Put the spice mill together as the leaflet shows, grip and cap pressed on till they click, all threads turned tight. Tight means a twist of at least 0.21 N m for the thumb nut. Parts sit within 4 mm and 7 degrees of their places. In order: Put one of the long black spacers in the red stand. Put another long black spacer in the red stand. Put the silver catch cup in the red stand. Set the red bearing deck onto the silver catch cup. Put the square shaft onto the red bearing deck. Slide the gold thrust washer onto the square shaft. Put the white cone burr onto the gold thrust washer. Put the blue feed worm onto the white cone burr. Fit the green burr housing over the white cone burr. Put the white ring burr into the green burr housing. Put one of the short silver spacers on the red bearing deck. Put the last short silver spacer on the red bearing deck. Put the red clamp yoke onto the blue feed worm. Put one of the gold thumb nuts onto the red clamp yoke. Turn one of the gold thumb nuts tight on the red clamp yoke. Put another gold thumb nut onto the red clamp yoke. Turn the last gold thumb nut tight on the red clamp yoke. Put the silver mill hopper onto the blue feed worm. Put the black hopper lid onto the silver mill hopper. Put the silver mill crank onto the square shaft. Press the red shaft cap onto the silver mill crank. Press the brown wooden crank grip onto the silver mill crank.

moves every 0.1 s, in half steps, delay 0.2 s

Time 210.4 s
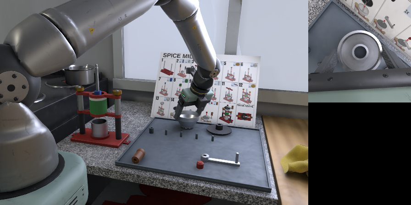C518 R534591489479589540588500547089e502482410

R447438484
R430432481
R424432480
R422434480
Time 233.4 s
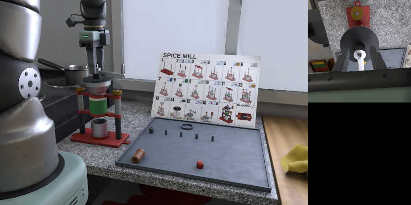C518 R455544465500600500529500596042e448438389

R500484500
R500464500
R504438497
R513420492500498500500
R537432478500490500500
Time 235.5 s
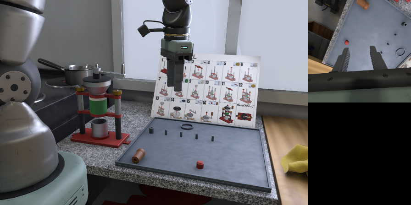C518 R518549426499600500469500595042e465437377

R548584470500486500500
R535592478500490500500
R524596486500494498500e566542522
R513594492e560544523
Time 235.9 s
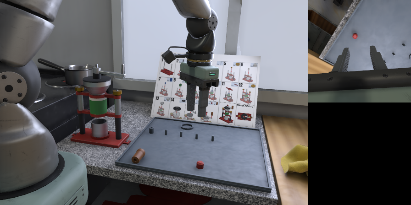C518 R531565418499600500456500590042e478443381

R505586495e549544527
R500560500e532532521
R500534500e518520513
R500516500e507508507
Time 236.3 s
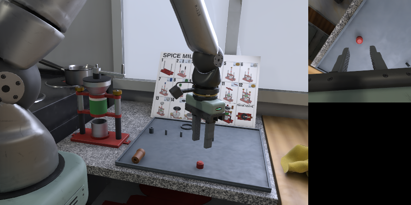C518 R534586416500600500454500589042e491453387

Re502504502
hold
hold
R500510500
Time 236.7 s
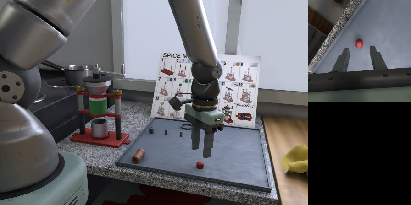C518 R534591416500600500454500589042e494456389

R500522500
R500536500
R500544498502498502500
R500538498
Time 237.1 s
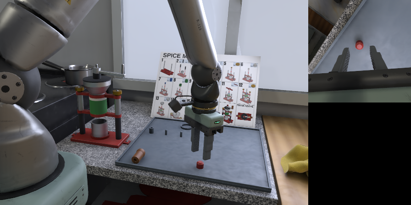C518 R534593416500600500454500589042e495457390

R500524500500500500500
R498512502
hold
hold
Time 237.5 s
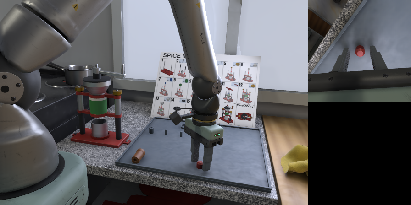C518 R534601416499600500453499588042e500462392

hold
R500500500500500500460
R500500500500500500460
R500500500500500500479
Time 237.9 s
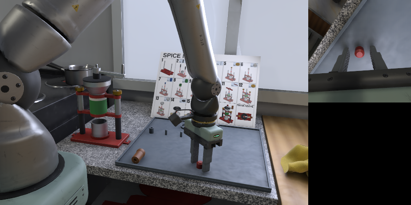C518 R534601416500600500453500588042e500463392

hold
R500496500
R500482500
R500462500
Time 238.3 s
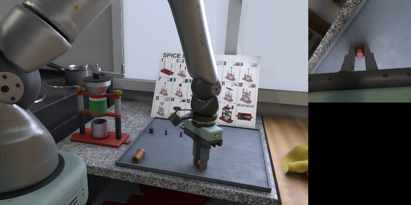C518 R534601416500600500453500588019e500463392

R498434500
R498412500
R491400506
R483398511
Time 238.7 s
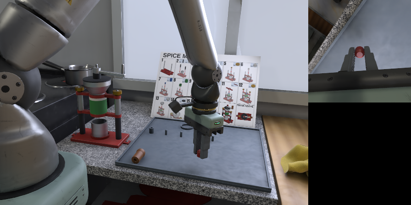C518 R534590416500600501453499588019e495457389

R471402519
R458408527
R446418533
R437428540
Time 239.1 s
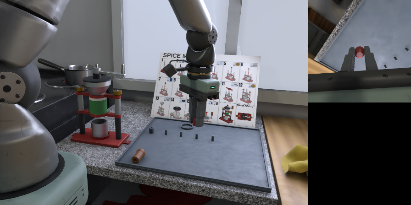C518 R529568419500600501453499588019e481445382

R428440546
R421448551
R419454551
R419456551
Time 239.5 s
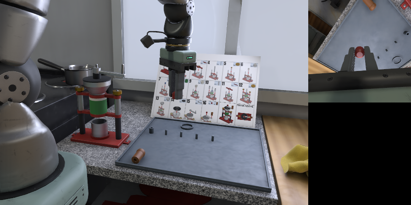C518 R512551430500600500453500588019e464437377

R417458554
R417458554
R419458553
R417456552
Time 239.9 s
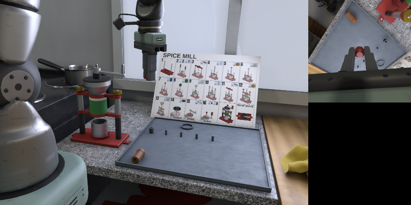C518 R496543440500600500453500588019e457435375

R417456552
R417458552
R419458553
R419462551
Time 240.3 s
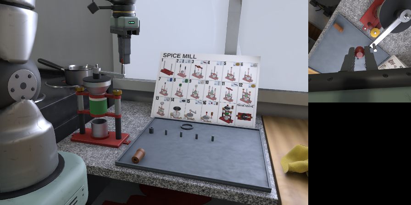C518 R477533451500600500453500588019e451434375

R421482551
R426508546
R452532532
R482544513500500500500
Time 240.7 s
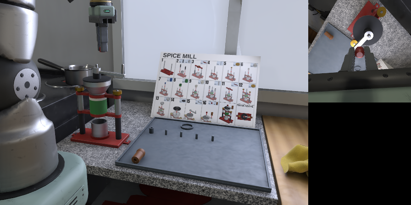C518 R459527463500600500453500588019e448434378

R496530503
hold
hold
hold
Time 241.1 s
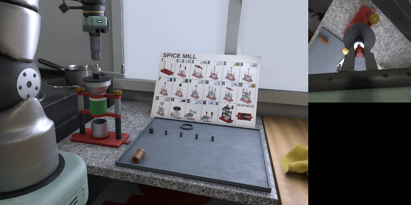C518 R455534466500600500453500588019e448436384

R502510500
R502520498
R502520498498500502500
R500516498
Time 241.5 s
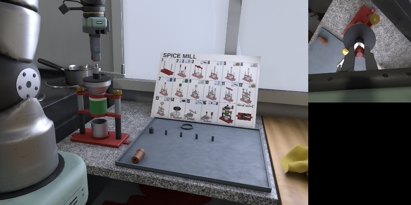C518 R455536465500600500453500588019e449437385

R500516500500500500500
R500516500
R500514500
R500514500
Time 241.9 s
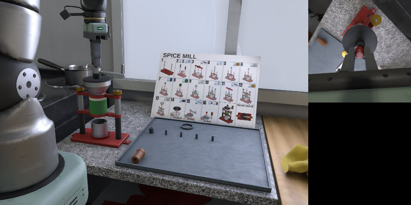C518 R455539465499600500453500588019e449437386

R500516500
R500512498
R500506498
R500500498
R500498500
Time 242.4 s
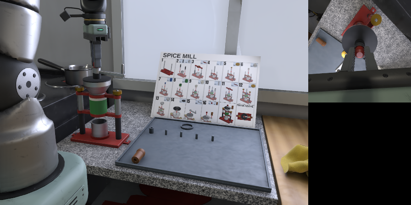C518 R455540465499600500453499588019e449437386

hold
hold
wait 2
R500498498500500500529
hold
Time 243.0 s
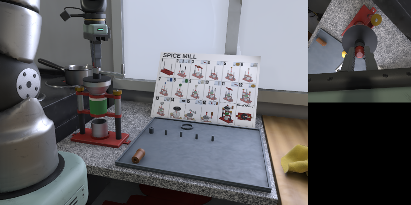C518 R455540465499600500453500588019e449437386

hold
hold
R500498500
R500484500
R502466500
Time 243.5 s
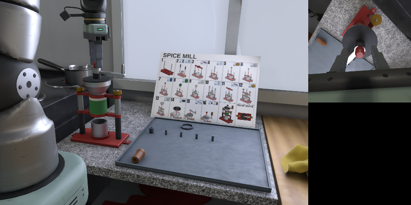C518 R455539465499600500453500588048e449437386

R509446491499494504500
R519438477495488507500
R530474461492480511500
R541522449488474516500
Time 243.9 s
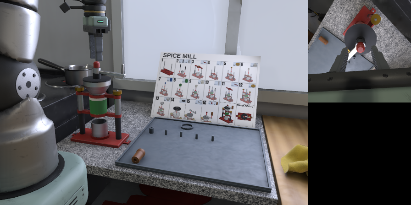C518 R456532464498600500452499587048e449436383

R548550444486472516500
R548560442486472516500
R546564442486472514500
R548566442486472514500
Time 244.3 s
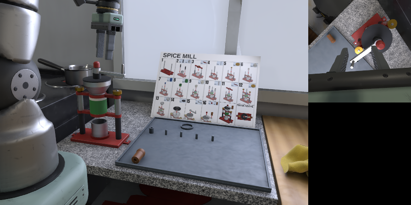C518 R464533454488599490437500577048e452436381

R548564442484472513500
R550562442484470513500e549524531
R548566444483470511500e554528532
R548570444483474509500e550532537
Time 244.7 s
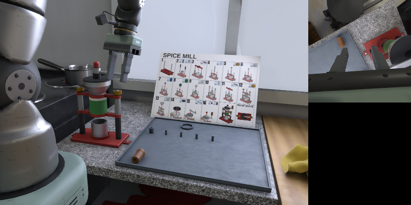C518 R475548441481595476421500562048e460439386

R541578451485476508500
R536586458487480506500
R528590469490484504500
R519590479494490501500
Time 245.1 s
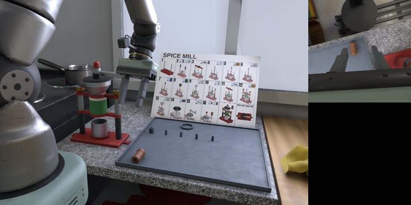C518 R485564429480590460410499544048e472446395

R510576488496494501500
R503554495
R502528500
R500508500
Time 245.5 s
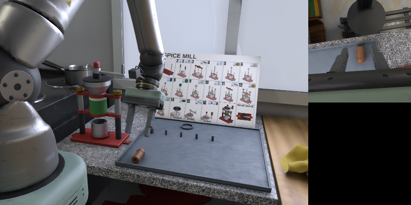C518 R490583423482587453407499536048e480457405

hold
R500500500
R500502500
R500514500
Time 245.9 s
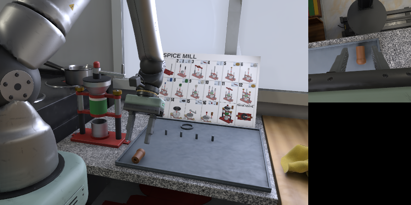C518 R490587423482587453407500536048e481459407

R498528502500498500500
R498544502
R498554502500498498500
R500548500
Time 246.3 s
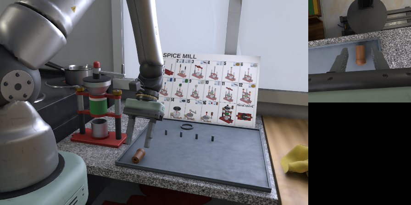C518 R490593424482587453406500535048e483463410

R500534500
R500516500
R500504500
hold
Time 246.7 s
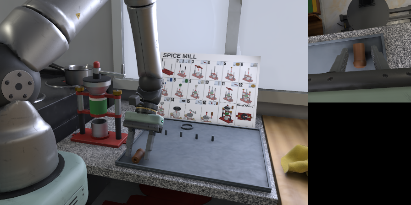C518 R490600424483587453406500534048e485468414

hold
R500500500500500500460
R500500500500500500460
R500500500500500500473
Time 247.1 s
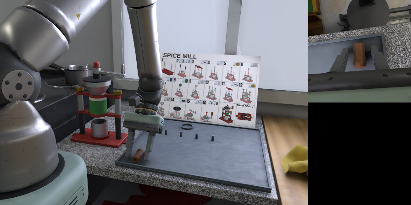C518 R490600424483587453406501534043e485468414

hold
R500498500
R498482502502502500500
R497464507506504499500
R494450515514510496500
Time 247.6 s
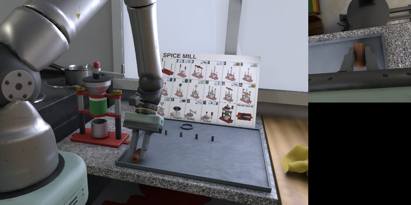C518 R490600424483587453406500534021e485468414

R492444524521516491500
R490440526524520488500
R488438528526520488500
R490438528526520488500
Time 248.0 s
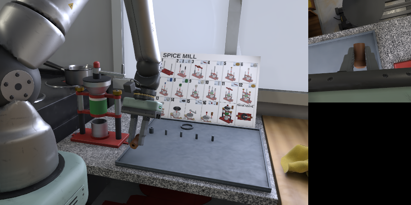C518 R488588428484593466410501543021e480458407

R492438528524520486500
R492438528524520486500
R490438528524520484500
R492436526522520482500
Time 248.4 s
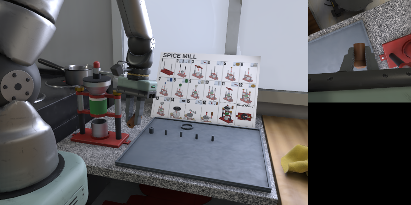C518 R486575434491599487417500556021e471445394

R492436526522520482500
R494436527522520482500
R494434527521520480500
R494436525519520479500
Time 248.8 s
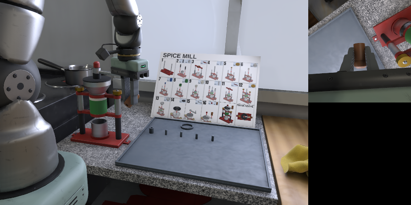C518 R484560440503600505427499569021e458437382

R494436525519520479500
R494434523519520479500
R496434523517520477500
R496434523517520477500
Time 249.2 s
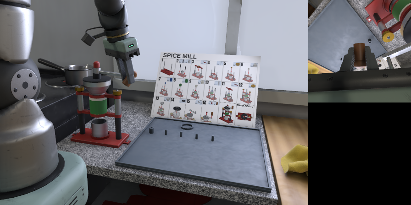C518 R483546445521596518439498579021e448432370

R496434525517520477500
R494434523514522475500
R496436523512522476500
R495442521512520476500
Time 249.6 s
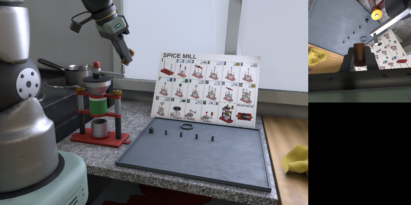C518 R482531450540588525451497587021e442431362

R495452519512520474500
R495466519510522474500
R495482521510522474500
R495520517508518476500
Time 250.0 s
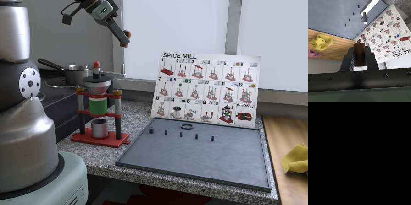C518 R480519455560576525465497594021e441431361

R494554513505514481500
R497562509502510488500
R498552502
R500528498502500500500
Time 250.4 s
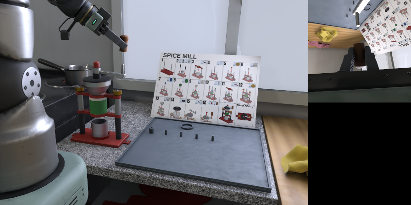C518 R479525459575564520477497597021e442433373

hold
hold
R500500500
R500502500
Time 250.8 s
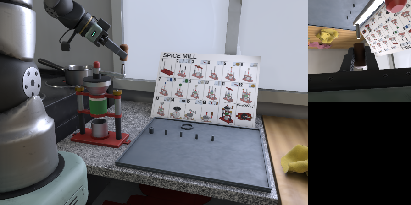C518 R479530459575563520478496597021e442434379

R500510500498500498500
R498516500497500496500
R498518500497500496500
R498518498e508506515
R498524500
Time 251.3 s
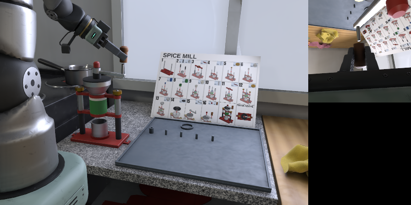C518 R479532459576562519478497597021e442435381

R500530500
R498532500500500502500
R498530500501500506500
R500524500501500508500
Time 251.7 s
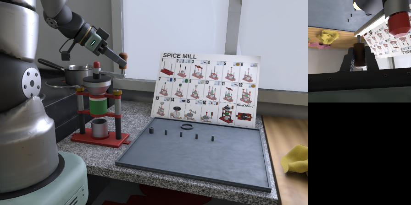C518 R479537459577561519478498597021e444436385

R500518500503500508500
R500516500503500508500
R498520500501500508500
R498520500499500508500
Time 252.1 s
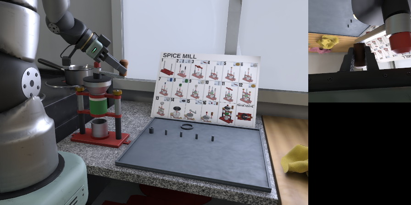C518 R479542459574565520478495597021e444437387

R498520500
R498518500499498504500
hold
R496510501496500501500
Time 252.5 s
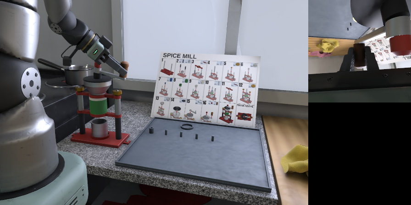C518 R479543459572566521479493597021e445437387

R496504501496500499500
R496496501495498495500
R496490501494498491500
R498492500494500491500
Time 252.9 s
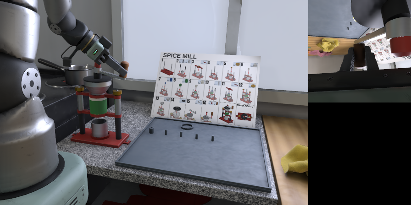C518 R479543459573565520479494598021e444437387

R498494500
hold
hold
hold
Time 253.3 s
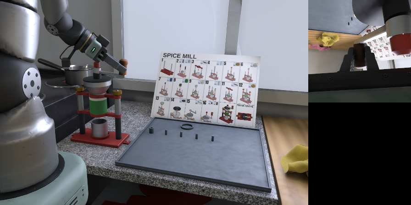C518 R478541459577562518478498598021e444438389

R500498500500500500529
hold
R500500500
hold
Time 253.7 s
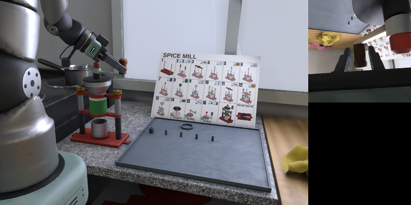C518 R478541459577561518478499598049e444438389

R500492500
R500478500
R500456500
R500434500
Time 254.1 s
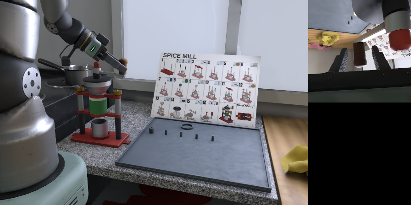C518 R478540459577561518478499598050e444438388

R495424497
R487422492
R471430482
R453446471
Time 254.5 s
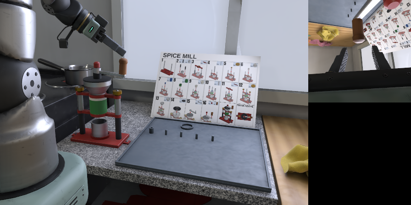C518 R477523458577562518478499598050e442433375

R444458464
R441466463
R452472467500500500500
R468482479
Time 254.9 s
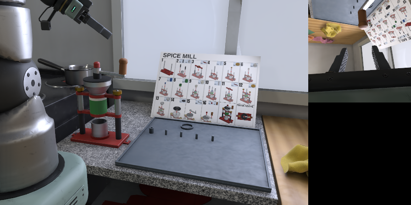C518 R467513452577562518478498598050e439431366

R484492490
R493498497
hold
R500500500
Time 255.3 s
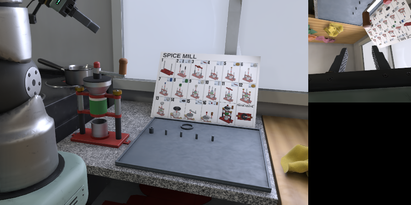C518 R461510447577562519478498597050e438431360

hold
hold
hold
hold
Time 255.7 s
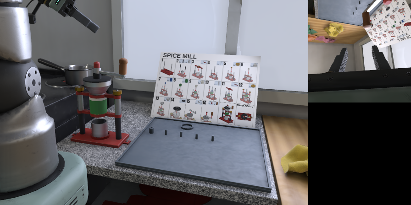C518 R461510447577562518478498597050e438431360

hold
hold
hold
